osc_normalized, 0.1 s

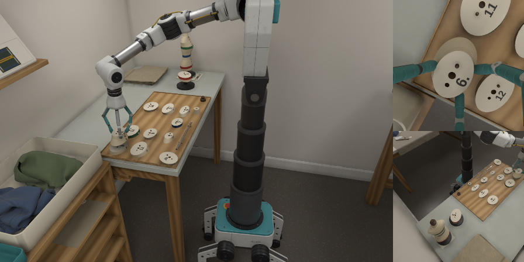R 598 14 886, 6 -1 -100, -99 15 -6, 54, tips 0 -42 199, 26 16 199, -24 16 198. Base. Camera 60 1122 1652, 14 -83 -55, -99 -14 -3

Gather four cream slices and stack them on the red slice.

[-0.001, 0.006, -0.017, 0.000, 0.000, 0.000, 0.56, 0.000, 0.000, 0.000, 0.000, 0.000, 0.000, 0.000, 0.000, 0.000, 0.000, 0.000, 0.000]
